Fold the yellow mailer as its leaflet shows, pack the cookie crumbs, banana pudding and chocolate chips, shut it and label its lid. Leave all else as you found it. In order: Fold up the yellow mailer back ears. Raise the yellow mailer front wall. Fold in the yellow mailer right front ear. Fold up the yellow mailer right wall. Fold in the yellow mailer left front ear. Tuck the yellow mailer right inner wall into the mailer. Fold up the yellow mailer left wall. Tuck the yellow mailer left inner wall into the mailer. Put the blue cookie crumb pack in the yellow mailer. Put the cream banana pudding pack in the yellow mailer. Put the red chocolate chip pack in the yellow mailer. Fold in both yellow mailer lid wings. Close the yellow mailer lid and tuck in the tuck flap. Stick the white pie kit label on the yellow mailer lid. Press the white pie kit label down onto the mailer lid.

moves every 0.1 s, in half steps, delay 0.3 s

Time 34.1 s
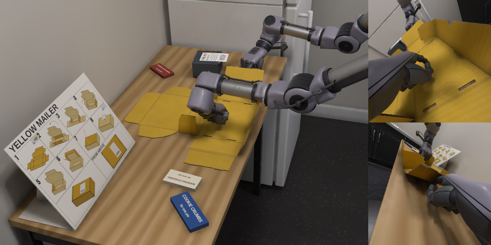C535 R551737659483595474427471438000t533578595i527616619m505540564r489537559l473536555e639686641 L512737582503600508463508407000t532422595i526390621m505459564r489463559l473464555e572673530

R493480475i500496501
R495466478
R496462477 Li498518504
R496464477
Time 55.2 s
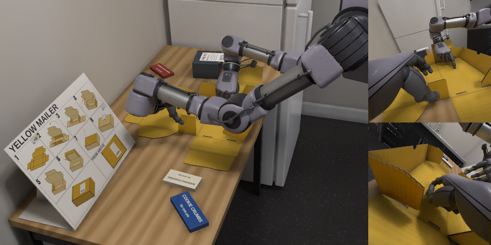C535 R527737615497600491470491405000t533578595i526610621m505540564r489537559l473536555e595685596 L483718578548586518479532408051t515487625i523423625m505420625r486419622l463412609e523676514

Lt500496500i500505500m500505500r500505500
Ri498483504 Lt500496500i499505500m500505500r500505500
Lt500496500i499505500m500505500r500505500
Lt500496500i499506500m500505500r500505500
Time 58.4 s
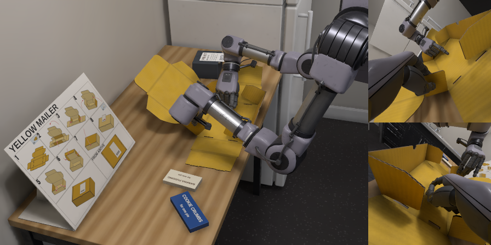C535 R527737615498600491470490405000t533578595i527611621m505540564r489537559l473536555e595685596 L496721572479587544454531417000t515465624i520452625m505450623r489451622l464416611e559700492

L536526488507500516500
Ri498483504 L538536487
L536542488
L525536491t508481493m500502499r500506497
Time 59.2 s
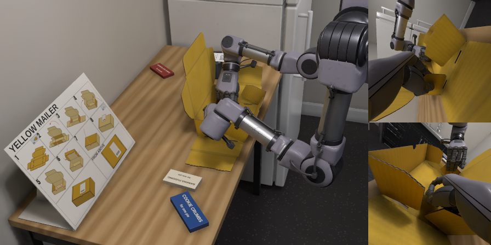C535 R527737615498600491470490405000t533578595i527611621m505540564r489537559l473536555e595685596 L505727569461577551447527419000t511464624i521451625m505450624r489450623l464416610e578703485

R510490502509514509500 Lt512465482i498520490m500507496r501509495l499498499
R514462502505522520500 Lt513462479i498522489m500508496
R520444500502524528500i499487503 Lm500508496
R518436496498522529500i501508498 L503514501t513462479
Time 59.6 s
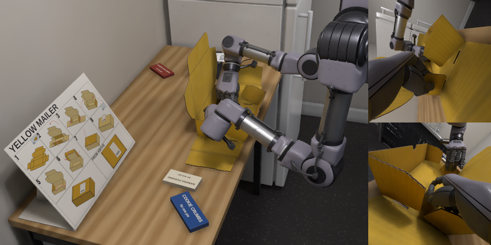C535 R527736615494599492467490406000t533578595i526604623m505540564r489537559l473536555e598687595 L505727569461577551447527419000t512464623i521452625m505450624r489450622l464416610e578703485

R522438495496522530500i502515496 L503516503t513461478
R530442493495522528500i502515496 L503518503
R550456489498524529500 L503520503
R569472482498524529500 L501522502
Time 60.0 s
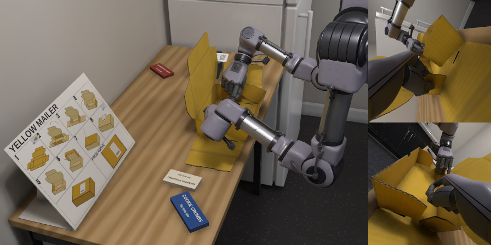C535 R530723614470595493454480413000t533578595i526605623m505540564r489537559l473536555e610695589 L505727568461577551447526419000t512464623i520452625m505451624r489450622l464417611e578703485

R580492477495522528500
R583504476494522531500 Lt508462479i498523488r501507497
R582512476496522530500 L502520504
R583516474496522530500
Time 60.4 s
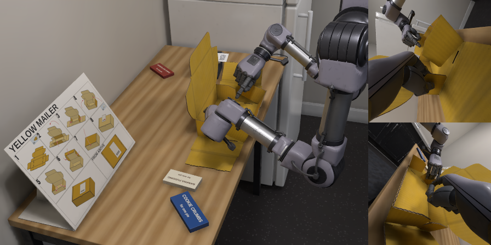C535 R541718611453588498447469421000t533578595i526609622m505540564r489537559l473536555e631702582 L505727568460576551447526419000t512463623i520452625m505451624r489450622l464417611e578703484

R578526474494522531500
R568538476494520531500
R551556481496520530500i500501500
R529564487497520528500
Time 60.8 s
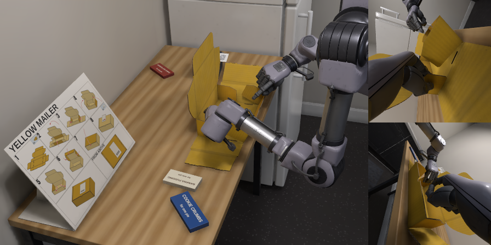C535 R557721606435576504443455431000t533578595i526609622m505540564r489537559l473536555e663702574 L506728568461577551447527419000t510463623i520452625m505450624r489449623l464417611e578703484

R502542490497514519500
R481510493 Lt511463479i498522488m500508495r501509495
R466492493
R466488493
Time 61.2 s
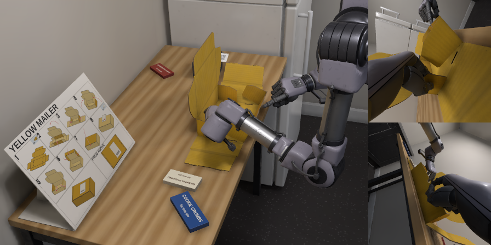C535 R562731603423563512444443440000t533578595i526611622m505540564r489537559l473536555e678697570 L506728568461577551447527419000t510463623i520452625m505450624r489449623l464417611e578703484

R466488493
R469488494i500500499
R479494496i500502499
Ri500501499
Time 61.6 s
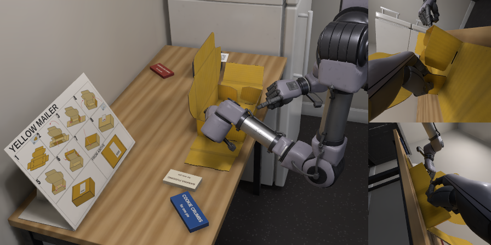C535 R555729602423562512444443440000t533578595i526610622m505540564r489537559l473536555e669699565 L506728568461577551447527419000t510463623i520452625m505450623r489449622l464417611e578703485

R501500502
Lt512463480r501508496
hold
hold
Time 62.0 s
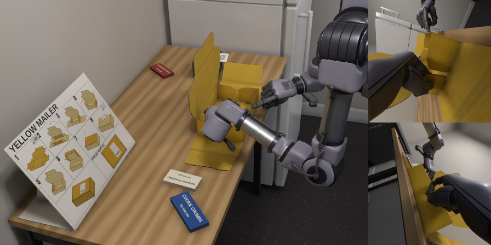C535 R553728601423563512444443440000t533578595i526610621m505540564r489537559l473536555e666700564 L506728569461577551447527419000t510463623i520452625m505450623r489449622l464417611e578703485

hold
R503500501
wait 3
L503514501501502513500t511468484i498519490m500507496r501507496
Ri500500501 L503516501503502527500t511472488i499517492m500506498r501507497
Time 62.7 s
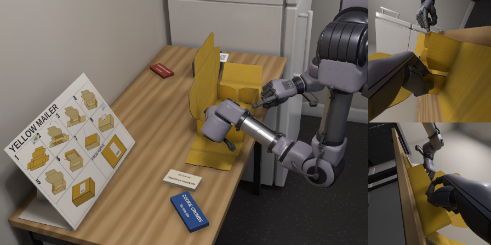C535 R553728601423563512444443440000t533578595i526610621m505540564r489537559l473536555e666700564 L506728569461577551447527419000t511463623i520452625m505450623r489449622l464416611e578703485

L505516502506502532500t510475490i499515493m500505498r500506497l499497499
L503512501507502534500t509477491i499515493
Ri500499500 L503512501506502537500t508478492i499514494m500504498
L503512501505502535500t507479492i499513494r500504498
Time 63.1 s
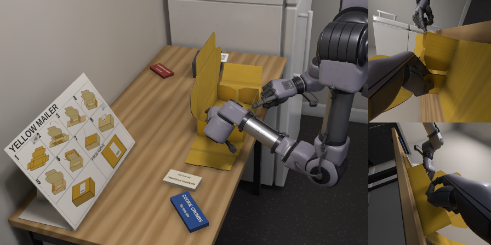C535 R553728601423563512444443440000t533578595i527611621m505540564r489537559l473536555e666700564 L506728569449568553443520420000t512463623i521452625m505450624r489449622l464416611e583703484

L502510499504502523500t507480492m500503498
R505498506 L500510500t506480492i499511495r500502499
R525484535502494495500 Lt505480492i499509496
R546468569502488490500 Lt505480493m500502499
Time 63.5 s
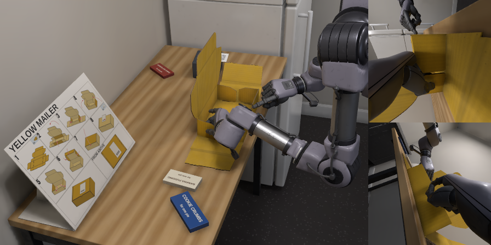C535 R553728601423563512444443440000t533578595i526610621m505540564r489537559l473536555e666700564 L506728569437554556439510421000t514465624i520453625m505451624r489450621l464416611e589703484

R542452593505482487500
R528444597506478484500 Lt504482493i499511495
R513440597506476484500 Li499512495
R511440598505476482500 Lt504483494
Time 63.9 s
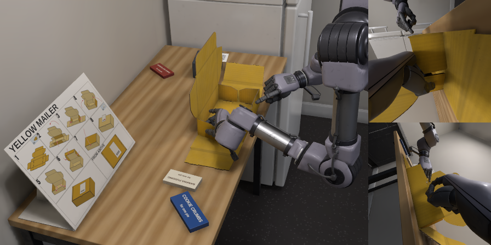C535 R559724611425566508445446436000t533578595i526610621m505540564r489537559l473536555e676698585 L505728569437553556439510422000t514464624i521451625m505450624r489449622l464416611e589703483

R512440600507476481500 Lt504483494
R510440601508476483500
R507440604508474483500
R500446603507474481500
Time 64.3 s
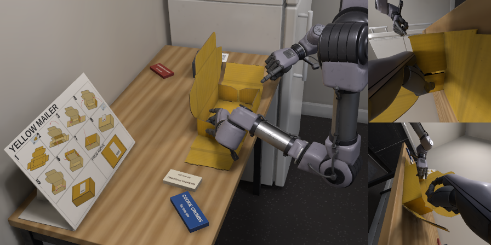C535 R563711631433575499451456425000t533578595i526610621m505540564r489537559l473536555e677688620 L506728569437553556439510422000t514464624i521451625m505450624r489449622l464416611e589703483

R481474599507476481500
R457504594507476481500 Lt503482493l499497499
R433538576507476481500
R421558558507476481500
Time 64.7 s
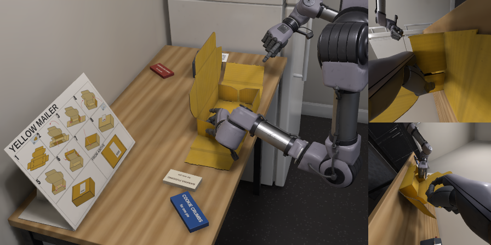C535 R564700652444583492461466415000t533578595i526610621m505540564r489537559l473536555e662680638 L506728569437553556439510422000t514464624i521451625m505450624r489449622l464416610e589703483

R422574537506480484500
R432572520506486489500
R453542488501492493500 Lt502483494m500504498
R469508461499496498500
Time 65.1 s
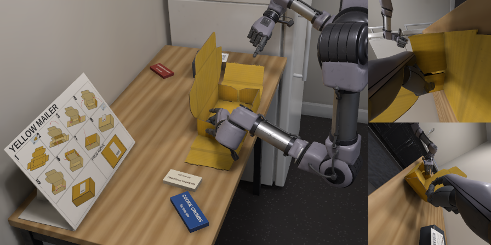C535 R551708668456589487473473408000t533578595i526610621m505540564r489537559l473536555e625677639 L506728569437554556439510422000t513464624i521451625m505450624r489449622l464416610e589703484

R479494448494496501500
R481498447488496503500
R475502445483494506500
R479508448481492506500
